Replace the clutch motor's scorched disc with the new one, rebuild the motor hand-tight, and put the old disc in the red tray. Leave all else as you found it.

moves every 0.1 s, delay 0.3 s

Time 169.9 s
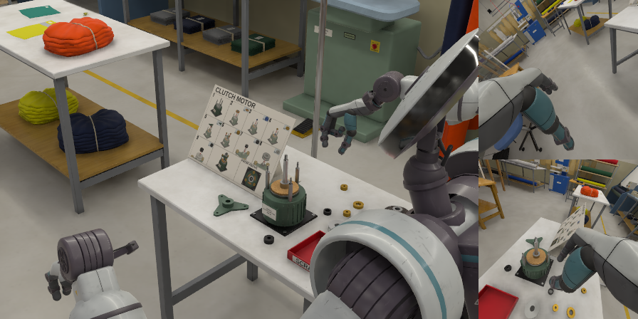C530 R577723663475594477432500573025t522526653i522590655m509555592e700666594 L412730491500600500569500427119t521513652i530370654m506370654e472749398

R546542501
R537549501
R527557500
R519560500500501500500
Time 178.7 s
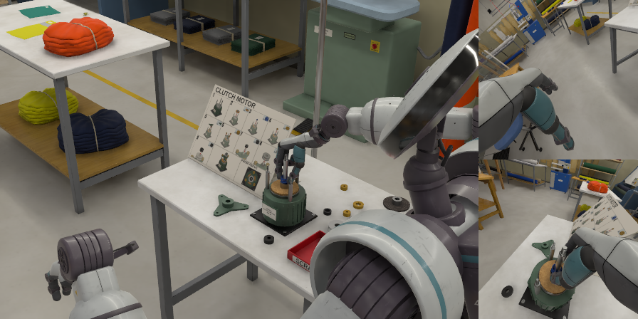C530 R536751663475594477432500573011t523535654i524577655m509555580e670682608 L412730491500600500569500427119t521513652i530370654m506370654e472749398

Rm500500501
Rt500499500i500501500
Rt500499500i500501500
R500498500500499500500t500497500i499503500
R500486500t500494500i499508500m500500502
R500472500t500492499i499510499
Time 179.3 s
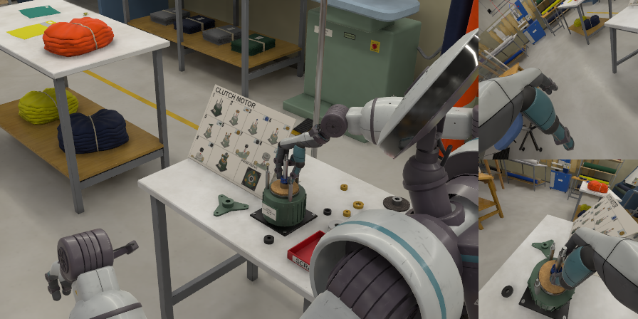C530 R536751663475594476432500573014t523533654i523579655m509555581e670682608 L412730492500600500569500427119t521513652i530370654m506370654e472749398

R500454500t499496499m500497506
R500444500500501500500i499504500m499499509
R500446501e503482501
R500458500m500501505
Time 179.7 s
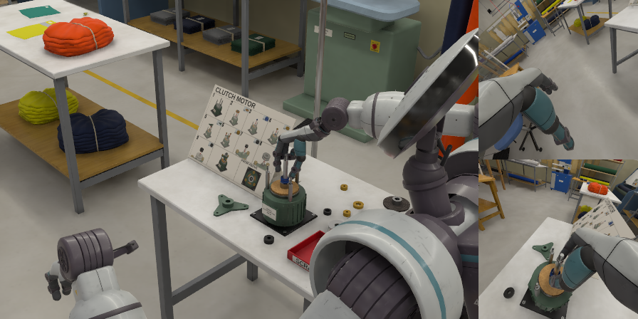C530 R536743663475594476432500573024t522526653i522587654m509555583e671680608 L412730492500600500569500427119t521513652i530370654m506370654e472749398

R499477500
R499492500m500500502
R500500500
hold
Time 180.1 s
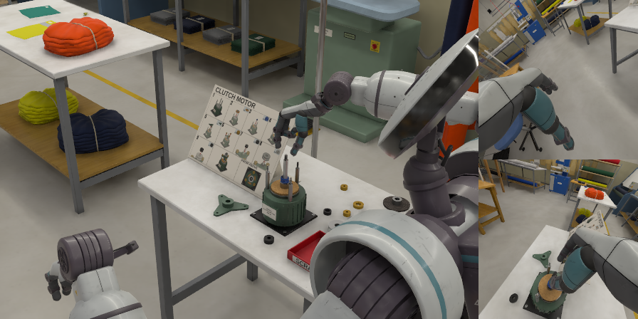C530 R536722663475594477432500574026t522526653i522590655m509554591e673674609 L412730491500600500569500427119t521513652i530370654m506370654e472749398

hold
Rt500496501i500506501
Rt499484503i499519502
Rt500471501i500531500
Rt500468498i500531497
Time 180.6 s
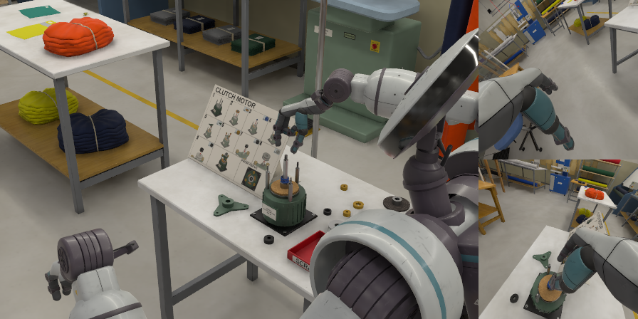C530 R536722663475594477432500573026t522526653i522590655m509554593e673673609 L412730492500600500569500427119t521513652i530370654m506370654e472749398

Rt501476496i501520496
hold
hold
hold
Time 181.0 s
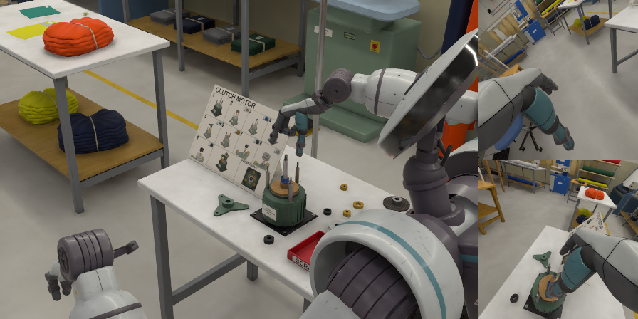C530 R536722663475594476432500573068t521499655i521621655m509554593e673673609 L412730492500600500569500427119t521513652i530370654m506370654e472749398

R514501504t500507501i500499500
R529503508t500511502i500495502
R547504513t499512501i499492502
R558505515t499511500i499490501
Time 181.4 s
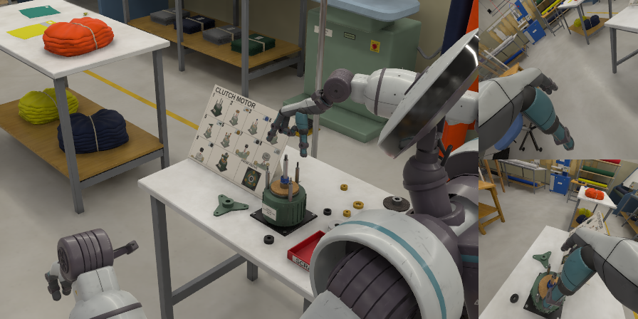C530 R536722663475594476432500573085t522486652i522630653m509554593e673673609 L412730492500600500569500427119t521513652i530370654m506370654e472749398

R564506517t500511500i500490501
R564509516t500511500i500490500
R562514516t500509499i500490500
R561519516t501510493i500490500
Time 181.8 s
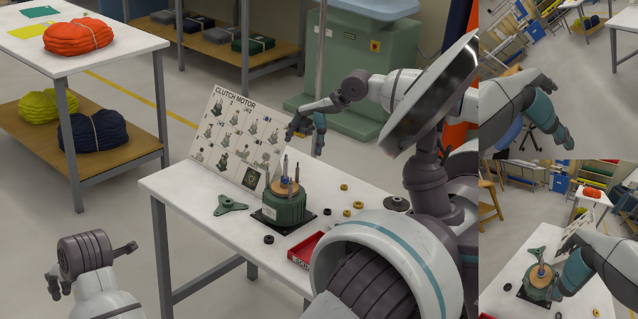C530 R554724668475594477432500574067t521500653i521621655m508554593e684672603 L412730492500600500569500427119t521513652i530370654m506370654e472749398

R557528515t502511484i500490494
R553536514t502510483i501490489
R545545512t501504489i502491484
R537552510t501504494i502494492
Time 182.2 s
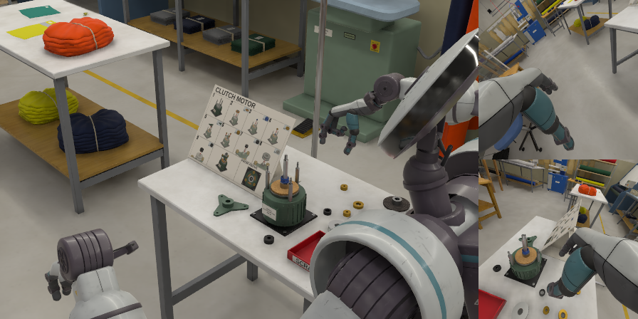C530 R580729675475594477432500574047t522513652i521608655m508554593e698669595 L412730491500600500569500427119t521513652i530370654m506370654e472749398

R528559507t500505497i499502508m500500499
R521562505t500501498i499503504m500501500e493510505
R512565503t500498502i501498495e487514509
R506562502t500500502i501495494m500500499
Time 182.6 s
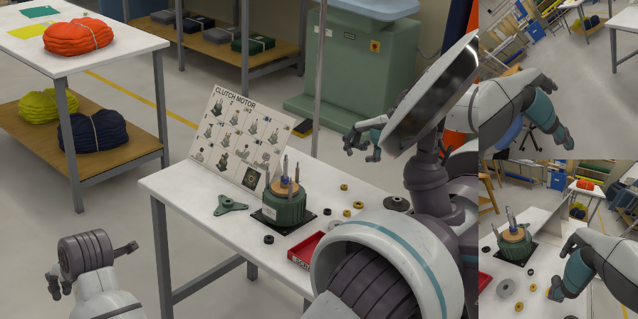C530 R600747680475594477432500574031t524523635i523594640m508554593e703670591 L412730491500600500569500427119t521513652i530370654m506370654e472749398

R502555500500500500500t500504501i501494497m500499496
R501540500t500507498i501493499
R500521500m500500496
R500507500t500503499m500500496
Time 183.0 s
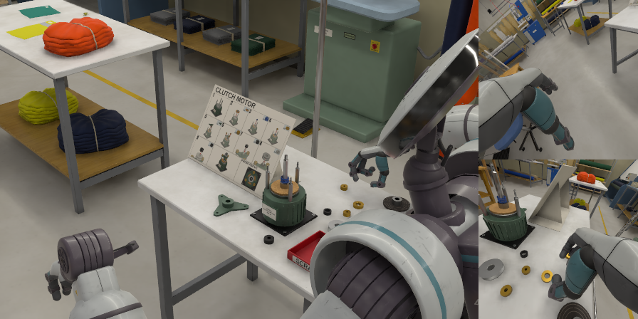C530 R606773681475594476432500573029t524524635i524594641m508555592e699676594 L412730491500600500569500427119t521513652i530370654m506370654e472749398

Rm500500496
R500500499t500494500i500505495m500500506
Rt500493500
hold
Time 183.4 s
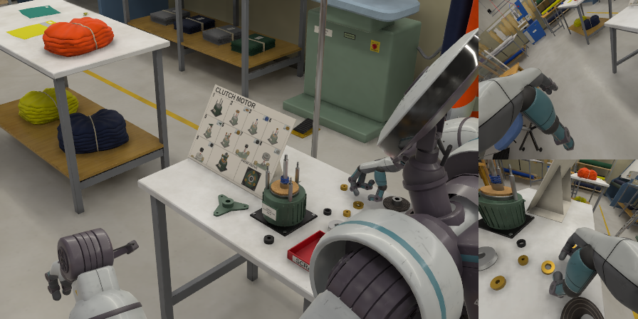C530 R606784682475594477432500574019t524531633i524587640m509554587e696681595 L412730492500600500569500427119t521513652i530370654m506370654e472749398

R496503496
R488509488
R485515486
R490518491
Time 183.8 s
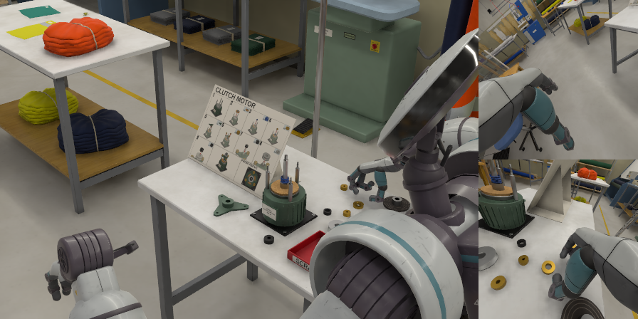C530 R606784681475594477432500574027t524525633i525591635m509554593e696681595 L412730492500600500569500427119t521513652i530370654m506370654e472749398

R496514496
R499507499
hold
Ri500501501
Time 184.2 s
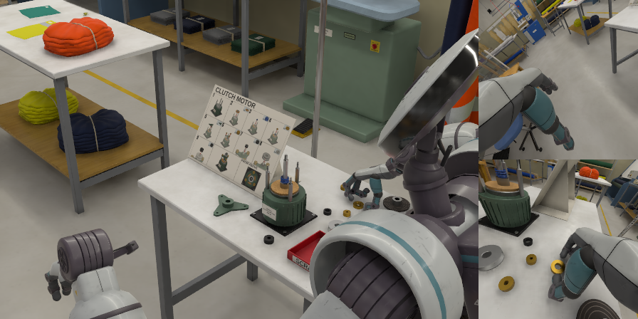C530 R601790677475594477432500574028t524524633i524592635m509554593e695683596 L412730491500600500569500427119t521513652i530370654m506370654e472749398

hold
hold
hold
hold
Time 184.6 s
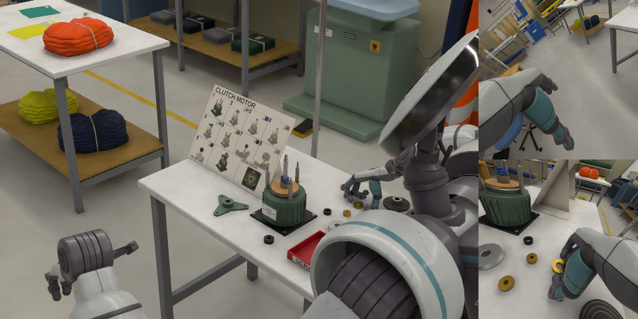C530 R601790677475594477432500574028t524524633i525591634m509554593e694683596 L412730491500600500569500427119t521513652i530370654m506370654e472749398

Ri499502502
hold
Rt500500501i500501502
R500504499t500504500i500497501
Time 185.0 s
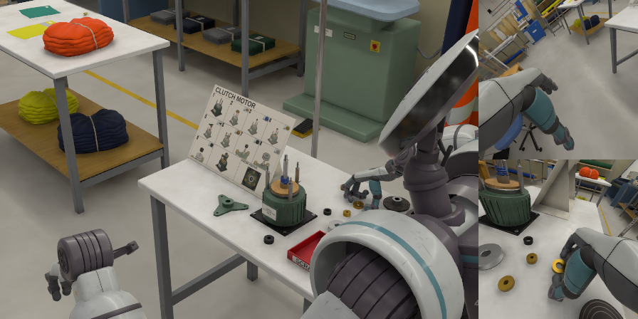C530 R601790677475594477432500574028t524524633i525591634m509554593e694683596 L412730491500600500569500427119t521513652i530370654m506370654e472749398

R500503499t500505500i500496501
Rt500505500
Rt500504500i501496500
Ri501496500
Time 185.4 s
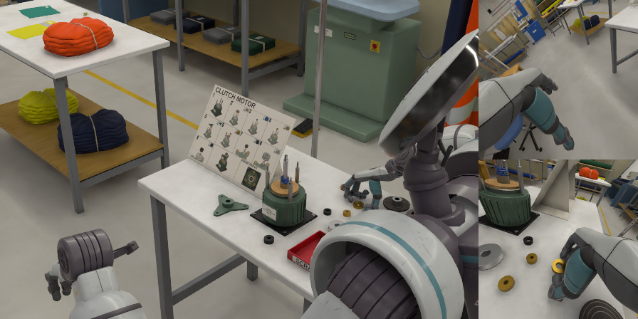C530 R601790677475594477432499574027t524525633i525591635m509554593e694683596 L412730491500600500569500427119t521513652i530370654m506370654e472749398

Ri501496501
Rt499502501i500496501
Rt499503500i499501500
Rt500502499i500498499m500500499
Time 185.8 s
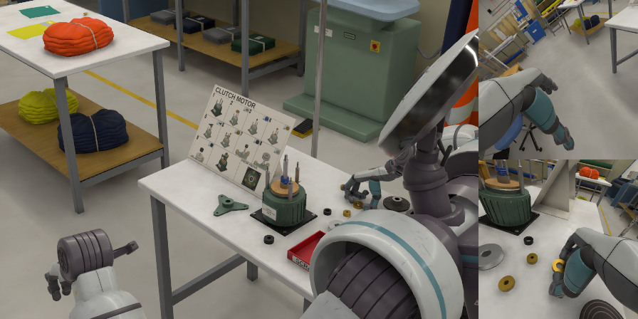C530 R601790677475594477432500574019t525530633i526586635m509554593e694683596 L412730491500600500569500427119t521513652i530370654m506370654e472749398

Rt500506497i501493497m500500496
Rt501511497i502487496
Rt501511497i502488496m500500496
Rt501513497i502487496m500500496
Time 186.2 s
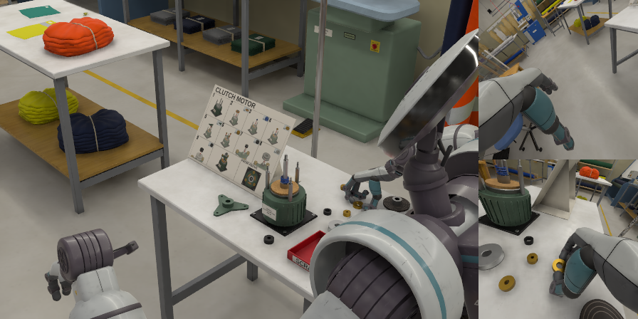C530 R601790677475594477432500574017t524532633i525584635m509554593e694683596 L412730491500600500569500427119t521513652i530370654m506370654e472749398

Rt500513496m500500496
R500498499i502487495m500500496
R500493499m500500496
R500483500m500500496
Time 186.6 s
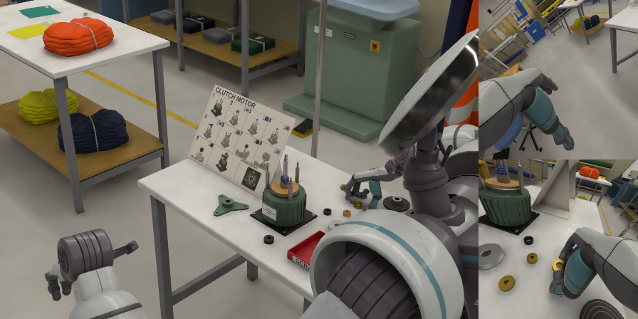C530 R601790677475594477432500574015t525532633i526582634m509554587e694683596 L412730491500600500569500427119t521513652i530370654m506370654e472749398

R501473501t500508497i501491497m500500496
R501477500t500505498i501494498
R500489500t500507497i501492497m500501498
Rt500508497i501491497
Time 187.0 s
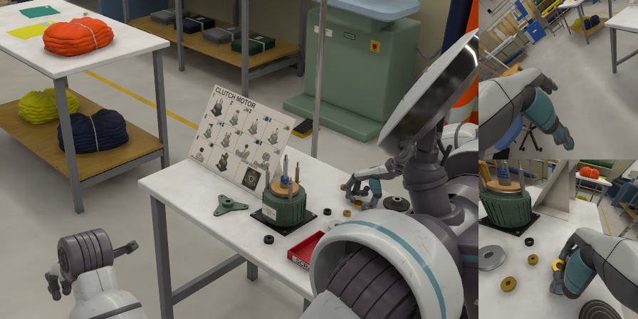C530 R601787677475594477432500574015t525533633i526582635m509554582e696681595 L412730492500600500569499427119t521513652i530370654m506370654e472749398

Rt500510496i502489496m500501499
R500500500t500512496i502488495
R500492500t501513495i503487494
R500480500
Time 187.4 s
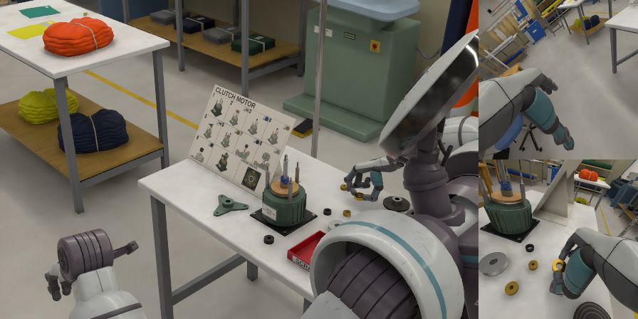C530 R601781677475594477432500574015t525533633i526582635m509555579e698679594 L412730491500600500569500427119t521513652i530370654m506370654e472749398

R499465500t501514494i502485494
R498454499t501514495
R494445499
R489442497
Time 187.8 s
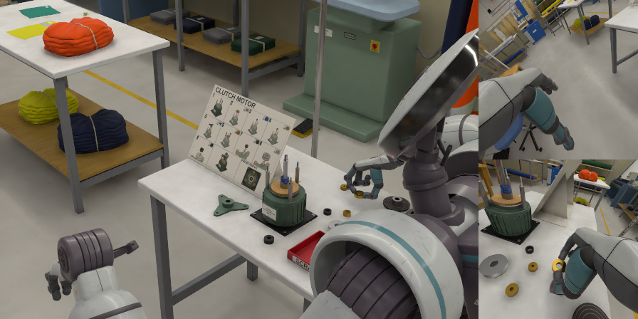C530 R601778677475594477432500574016t525533633i527582635m509556579e699677594 L412730492500600500569500427119t521513652i530370654m506370654e472749398

R480442496
R472446495
R462454493e491495508
R455461491
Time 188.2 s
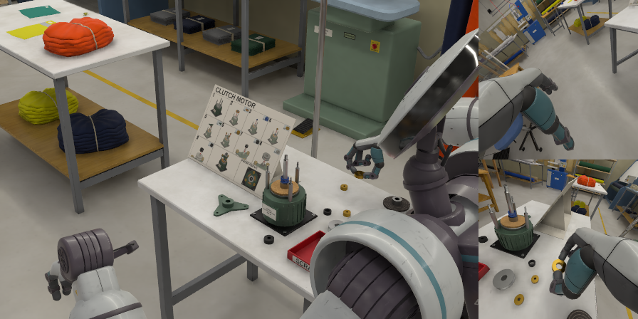C530 R598756676475594477432500574016t525533634i526582635m509556579e703671591 L412730492500600500569500427119t521513652i530370654m506370654e472749398

R447469489500500499500
R442478487
R441487487
R440493487
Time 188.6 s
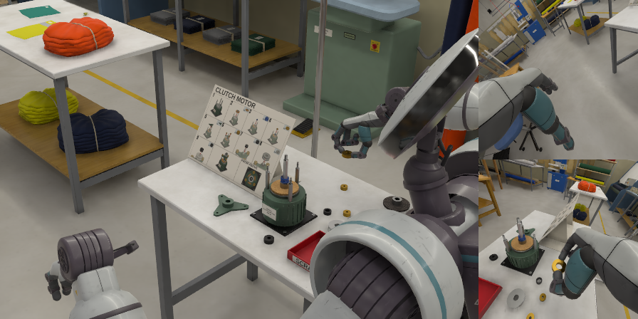C530 R584736673475594477432500574015t525533634i526582635m509556579e701669593 L412730492500600500569500427119t521513652i530370654m506370654e472749398

R441498487e464506520
R441501487e463504519
R449500489
R461501491
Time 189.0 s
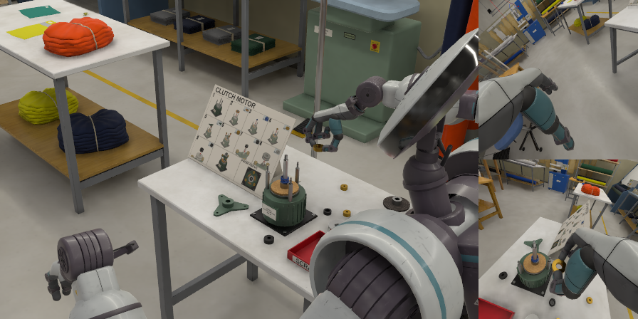C530 R560729668476594477432501574015t525533634i526582635m509556579e688672601 L412730492500600500569499427119t521513652i530370654m506370654e472749398

R477500495
hold
R500500500
hold
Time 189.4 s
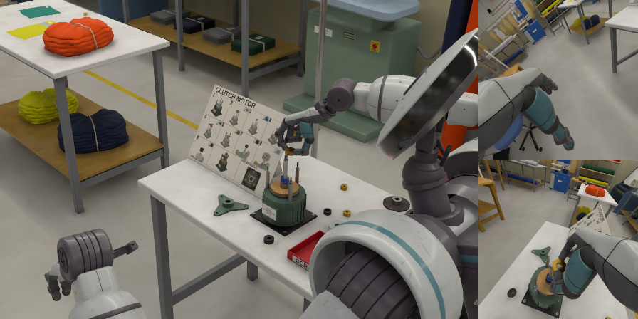C530 R538730663476594476432501573015t525533634i526582635m509556579e674674608 L411730492500600500569499427119t521513652i530370654m506370654e472749398

hold
R499505500
R499511500
R500516500
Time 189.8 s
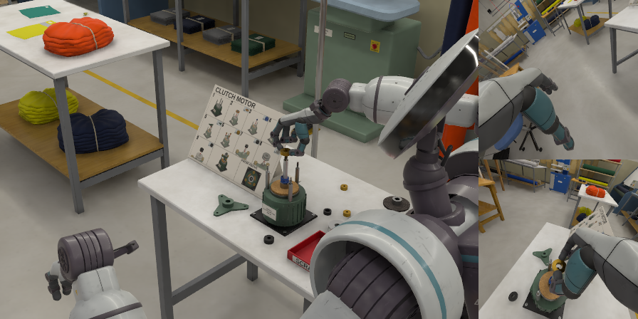C530 R536730663475594476432501574015t525533634i526582635m509556579e672675609 L412730492500600500569500427119t521513652i530370654m506370654e472749398

R501518500
R501522500
R500528500
R499534500
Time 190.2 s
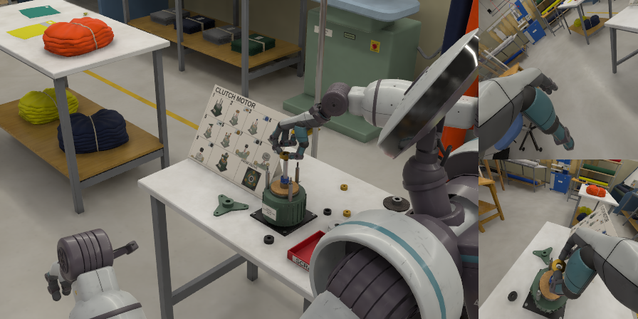C530 R536734663475594476432501573015t525533634i526582635m509556579e672676609 L412730491500600500569500427119t521513652i530370654m506370654e472749398

R499530500
R499524500e497505500
R499518500e496503501
R499509500
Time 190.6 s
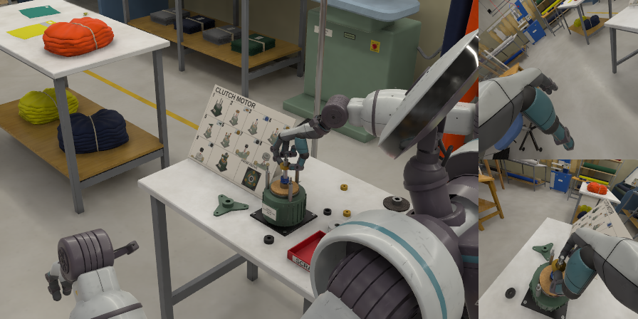C530 R536744663475594476432501573015t524533634i526581635m509556579e671680609 L412730492500600500569500427119t521513652i530370654m506370654e472749398

R499505500
hold
hold
R499501500500500500500t501513495i502489496
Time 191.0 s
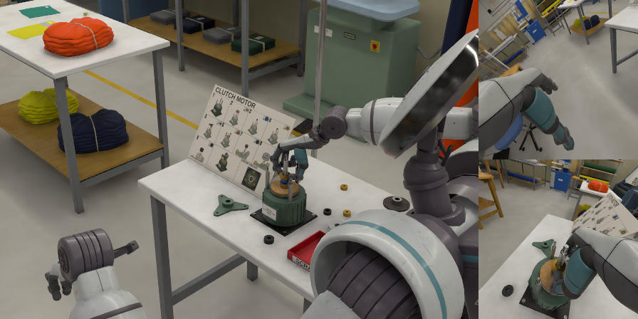C530 R536752663475594477432500573015t524533634i526580635m509556579e670681609 L412730491500600500569500427119t521513652i530370654m506370654e472749398

R499500500500499500500t500506498i501495498
R499500500500500500500t500499500i500499500
Ri500501500
Rt500499500
R499498500500499499500i500501500
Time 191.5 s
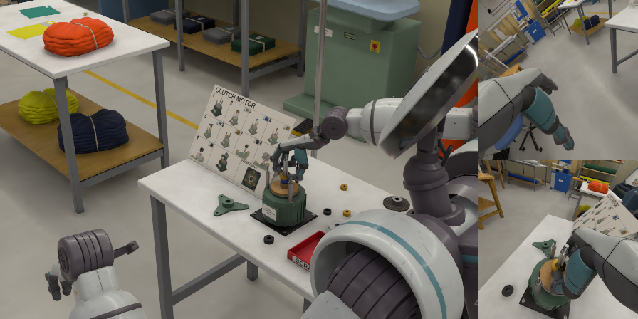C530 R536752663475594477432500573015t524533634i526581635m509556579e670681609 L412730491500600500569500427119t521513652i530370654m506370654e472749398

R499487500t500498500i500502500
R499474500t500494501i499507500m500499502
R500457500t500491500i499510500m500499507
R497448501500501500500t500493501i499509501m500498509e501484502
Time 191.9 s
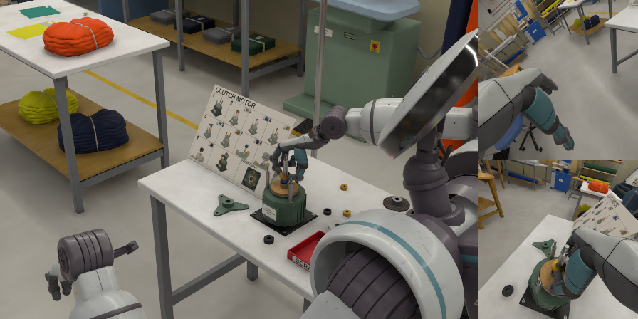C530 R536751663476594477431500573018t524531634i526583635m509556579e670681609 L412730491500600500569500427119t521513652i530370654m506370654e472749398

R481454506501505498500t500497500m500499509e483486508
R461471511502510496500i499502501m500500507e464492513
R444487515504514495500t500501500
R437499518505517494500m500501503
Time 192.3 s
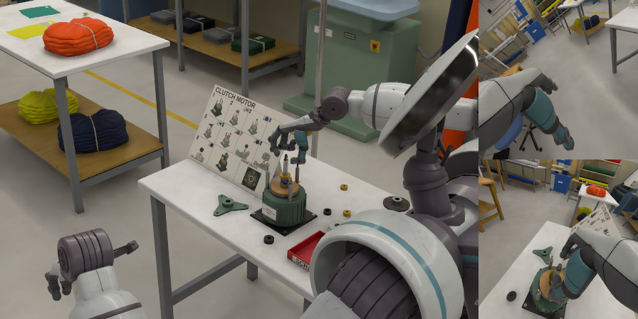C530 R535733663475594477433500574030t524522635i525593635m509554586e671677609 L412730491500600500569500427119t521513652i530370654m506370654e472749398

R435509518505519493500i500500501
R439519517505521492500e420505508
R449536513505523492500e424509502
R461550510505524491500e431515496
